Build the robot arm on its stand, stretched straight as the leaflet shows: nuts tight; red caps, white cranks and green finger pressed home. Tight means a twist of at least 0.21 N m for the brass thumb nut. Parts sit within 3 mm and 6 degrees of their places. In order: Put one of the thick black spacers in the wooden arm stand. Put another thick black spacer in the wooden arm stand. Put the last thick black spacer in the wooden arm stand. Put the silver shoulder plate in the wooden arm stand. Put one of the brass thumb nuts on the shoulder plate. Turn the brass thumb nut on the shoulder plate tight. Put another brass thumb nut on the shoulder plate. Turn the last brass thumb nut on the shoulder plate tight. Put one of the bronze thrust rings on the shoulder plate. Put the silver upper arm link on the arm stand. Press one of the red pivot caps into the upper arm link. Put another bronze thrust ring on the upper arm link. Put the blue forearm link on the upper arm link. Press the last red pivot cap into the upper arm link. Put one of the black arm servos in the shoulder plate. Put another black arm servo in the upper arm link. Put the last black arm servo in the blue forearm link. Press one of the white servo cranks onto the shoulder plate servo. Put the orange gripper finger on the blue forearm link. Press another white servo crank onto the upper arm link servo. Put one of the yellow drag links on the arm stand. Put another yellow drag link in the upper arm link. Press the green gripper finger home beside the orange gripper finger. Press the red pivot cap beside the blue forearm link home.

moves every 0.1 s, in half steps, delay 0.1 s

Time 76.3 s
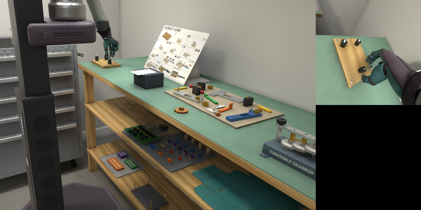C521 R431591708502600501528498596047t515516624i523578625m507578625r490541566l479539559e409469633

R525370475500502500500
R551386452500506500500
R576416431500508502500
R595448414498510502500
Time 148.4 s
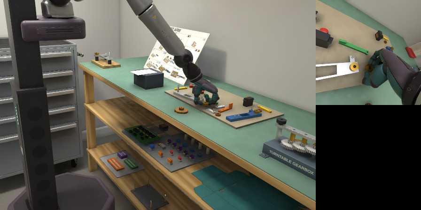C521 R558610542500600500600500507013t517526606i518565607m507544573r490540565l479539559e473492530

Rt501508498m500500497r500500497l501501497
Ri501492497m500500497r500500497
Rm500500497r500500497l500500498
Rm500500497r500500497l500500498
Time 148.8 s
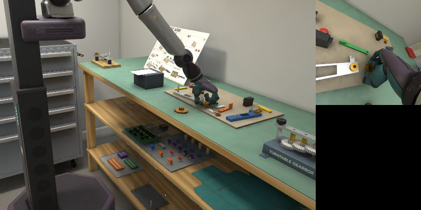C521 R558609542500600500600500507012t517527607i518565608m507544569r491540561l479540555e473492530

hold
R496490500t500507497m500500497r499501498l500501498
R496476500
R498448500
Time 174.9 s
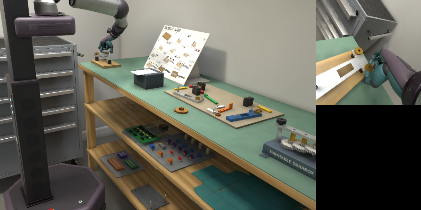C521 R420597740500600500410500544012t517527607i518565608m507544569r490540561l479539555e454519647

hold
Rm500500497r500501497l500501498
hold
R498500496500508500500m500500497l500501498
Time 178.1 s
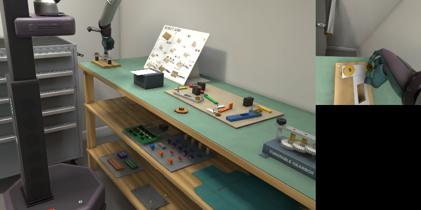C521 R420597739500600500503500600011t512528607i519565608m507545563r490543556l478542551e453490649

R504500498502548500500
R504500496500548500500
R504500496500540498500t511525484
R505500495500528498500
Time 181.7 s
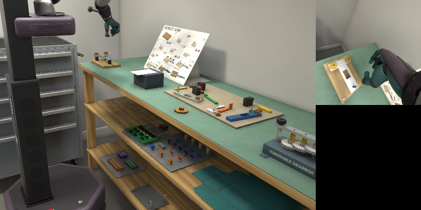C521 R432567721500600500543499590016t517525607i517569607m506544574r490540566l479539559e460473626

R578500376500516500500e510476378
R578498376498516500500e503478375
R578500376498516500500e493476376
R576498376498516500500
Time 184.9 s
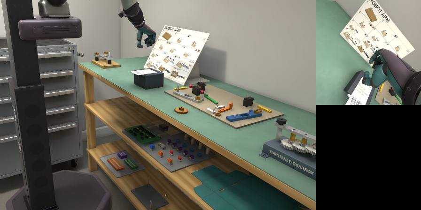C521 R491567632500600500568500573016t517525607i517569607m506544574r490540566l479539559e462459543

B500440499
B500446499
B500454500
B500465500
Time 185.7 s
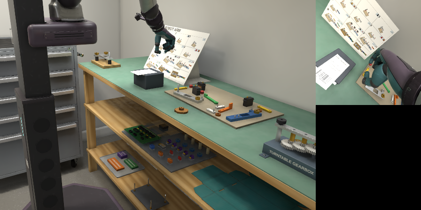C521 R512567601500600500568500573016t517525607i517569607m506544574r490540566l479539559e483459512

R517498472500504500500 B500499500
R539500437500508500500
R559498404500512500500
R569500389500514500500
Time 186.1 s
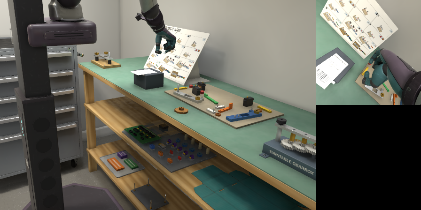C521 R514567598500600500570500572016t517525607i517569607m506544574r490540566l479539559e481458511

R575498382500516500500
R580498376500518500500e464454504
R580498374500518500500e473450525
R580498374500518500500e486448548
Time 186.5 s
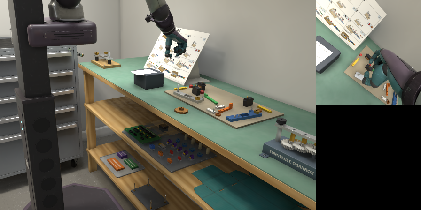C521 R526567579500600500575500566016t517525607i517569607m506544574r490540566l479539559e475452507

R580498376500516498500
R582496376500516498500
R582496374500516498500e515484555
R582496374500518500500e521500542
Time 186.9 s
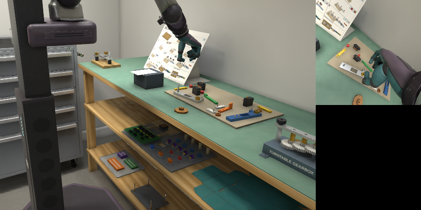C521 R539568559500600501581500558016t517525607i517569607m506544574r490540566l479539559e473444515

R580496374498518500500e525514527
R578498374498518500500
R578502374498516500500
R576512378500516498500
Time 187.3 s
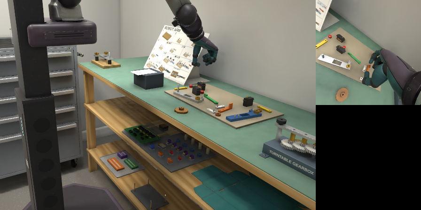C521 R553567539500600500587500550016t517525607i517569607m506544574r490540566l479539559e477445521

R568544393500514498500e544570477
R554576411500512498500e546590462
R535610441e543602455
R518628468e537608451
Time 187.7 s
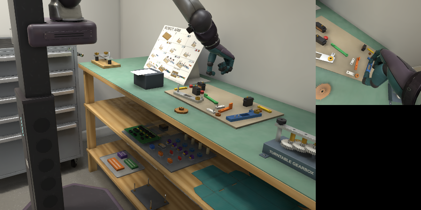C521 R564573521500600501590500543016t517525607i517569607m506544574r490540566l479539559e484455519

R505622489e529600456
R498604498498502498500e518584464
R496566500e509554477
R496534500e505530487
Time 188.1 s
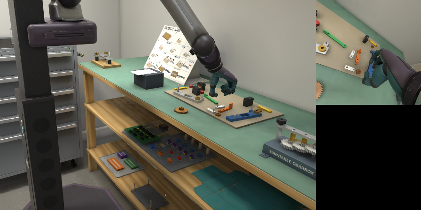C521 R567592516500600500591500541016t517525607i517569607m506544574r490540566l479539559e490472513

Re501512494
R498502500500500500500
hold
hold
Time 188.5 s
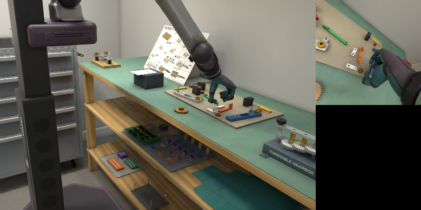C521 R567597516500600500591500541016t517525607i517569607m506544574r490540566l479539559e490475511

hold
R498520500
R498540500
R498554500
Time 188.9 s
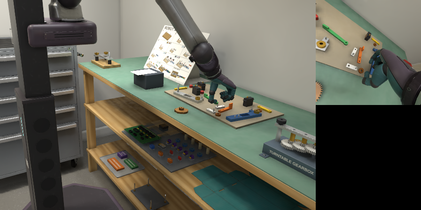C521 R567598516500600500591500541016t517525607i517569607m506544574r490540566l479539559e490476511

R498552498
R498546498e502544484
R496540500
R498526500
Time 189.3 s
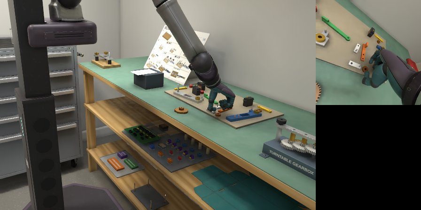C521 R567606516500600500591500541016t517525607i517569607m506544574r490540566l479539559e492483510

hold
hold
hold
hold
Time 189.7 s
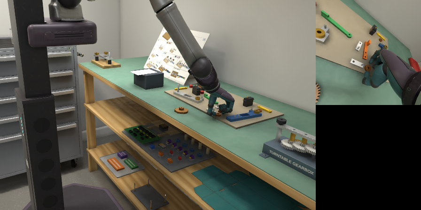C521 R567610516500600500591500541016t517525607i517569607m506544574r490540566l479539559e492487509

hold
hold
R496498502
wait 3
Rt500505500i500495500
hold
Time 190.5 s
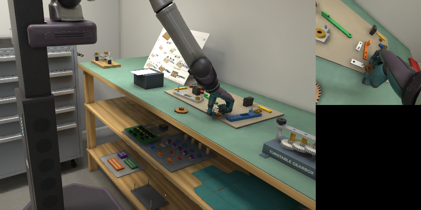C521 R567610516500600500591500541016t517525607i517569607m506544574r490540566l479539559e492487508

hold
Ri500495500
Rt500501500
Rt500501500i500495500
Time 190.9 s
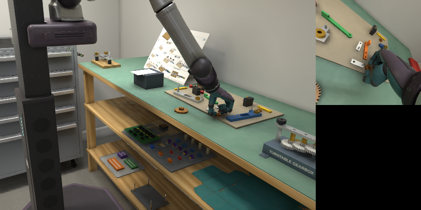C521 R567610516500600500591500541008t517530607i518563608m506544574r490540566l479539559e492487508

Rt500499499i500499499
Rt500502498i500498498m500500499r500500498l500500499
Rt501505497i501496497m500500497r500500497l501500497
hold
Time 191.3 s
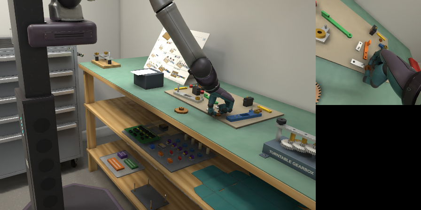C521 R567610516500600500591500541008t517530606i518562607m506544573r490540565l478539559e492487508

Rt501506498i501494498m500500497r500500497l501501497
Rm500500497r500500497
Rm500500497l500500498
Rm500500497r500500497l500500498
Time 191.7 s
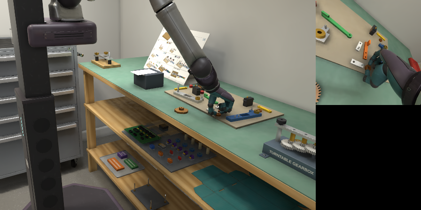C521 R567610516500600500591500541007t518531606i518562607m507544569r490540561l479540555e492487509

hold
Rm500500497r500501497l500501498
hold
R498490500m500500497l500501498
R498476500m500501498r499501499
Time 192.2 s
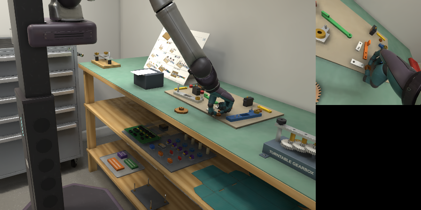C521 R567610516500600500591500541007t518531607i518562607m507544565r491541558l479541553e492487509

R498446502
R496412502
R498382500m500500499r500501499e483402526
R496366500e478392535
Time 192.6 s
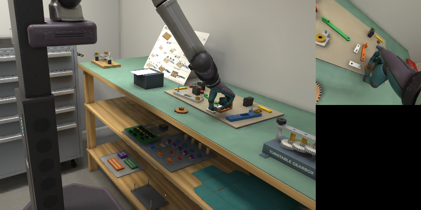C521 R567603517500600500591500541008t518531607i518562608m507545563r490541557l478541551e491481510

R493358507500498500500e471388542
R484358518500494500500e465388546
R469372542500488500500e459394545
R450398568500480502500e456406537
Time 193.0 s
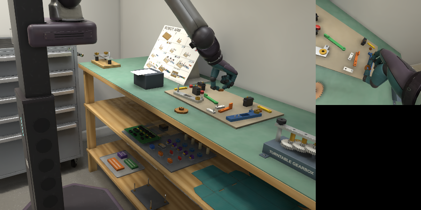C521 R567581517501600500591500542007t518531607i518562608m507545563r490542556l478541551e487463516

R432430593500472502500e457422529
R420460608500466502500
R415482615500464500500
R413494619502462500500
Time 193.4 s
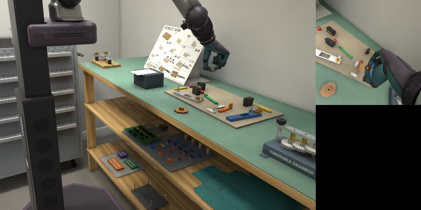C521 R558568530500600499584500554007t518531607i518562608m507545563r490542556l478541551e480449521

R411496619502462500500e479474507
R411498619500462500500e483478508
R411498619500462500500e487482510
R411498619500462502500e492484515
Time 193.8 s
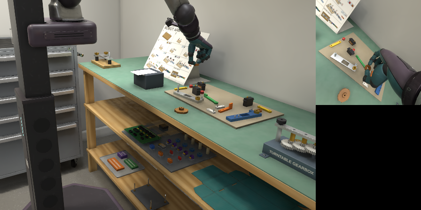C521 R544567550501600500571500570007t518531607i518562608m507545563r490542556l478541551e476444522

R413498619500462502500
R413498619500462500500
R413498619500462500500
R411498619502462500500e505496528
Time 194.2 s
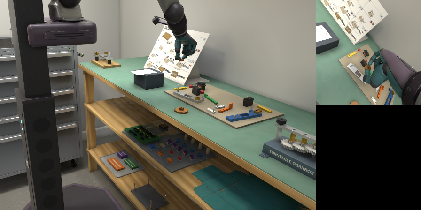C521 R530567569500600499555500584007t518531607i518562608m507545563r490542556l478541551e475441525

R411498619502462500500e510500531
R411498619502462500500e512502535
R413498619500462500500e515502545
R413498619500462502500e517504554
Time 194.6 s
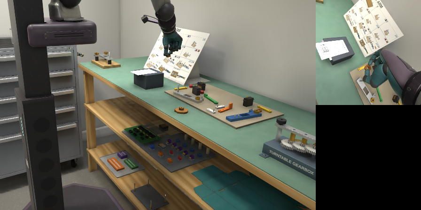C521 R516567589501600500536500593007t518531607i518562608m507545563r490542556l478541551e476440530

R420498610500466500500e517504556
R428498593500470500500e512504553
R447498567500478500500e509502541
R470498538e505502526
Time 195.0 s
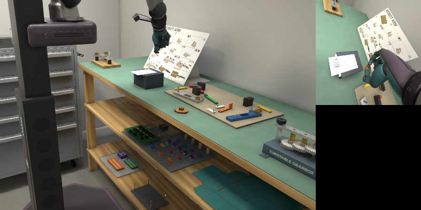C521 R504567607500600500517500599007t518531607i518562608m507545563r490542556l478541551e478441539

Re503502512
hold
hold
R498500498
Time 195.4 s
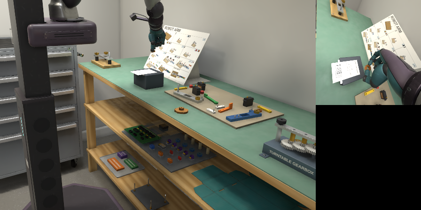C521 R500567612500600500511500599007t518531607i518562608m507545563r490542556l478541551e479441542

B500501500
B499505500
B497509500
B497509500
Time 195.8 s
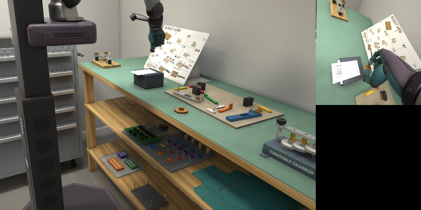C521 R499567613500600500511500599007t518531607i518562608m507545563r490542556l478541551e479441542

hold
hold
hold
hold
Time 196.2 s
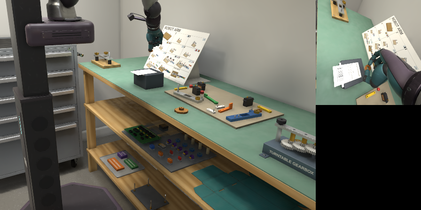C521 R497567614500600500511500599007t518531607i518562608m507545563r490542556l478541551e477441544

hold
hold
hold
hold
R481498524500498500500t499505497r500501499
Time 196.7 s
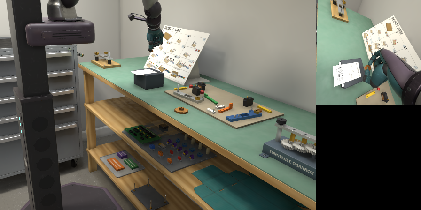C521 R497567614500600500511500599007t518531607i518562608m507545563r490542556l478541551e477441544

R462498551
R439498582500496500500
R425500599500494500500
R418500610500494500500
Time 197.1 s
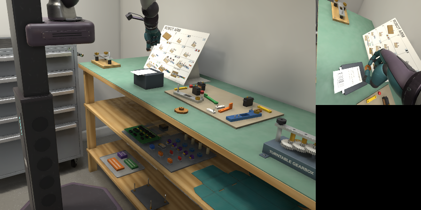C521 R493567621500600500510500599007t517531607i518562608m507545563r490543556l478541551e478442547

R415500615500494500500
R417498615500494500500e515526579
R415498615500494500500e507522590
R417496615500492500500
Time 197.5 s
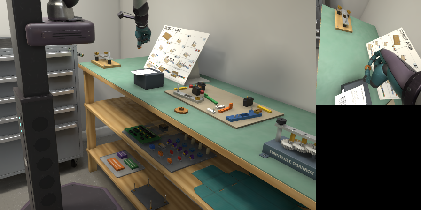C521 R480567639500600499507501600007t517531607i518562608m507545563r490543556l478541551e481446557

R415496615
R415498615502494500500
R415498615502494500500
R417498615502494500500e455508614
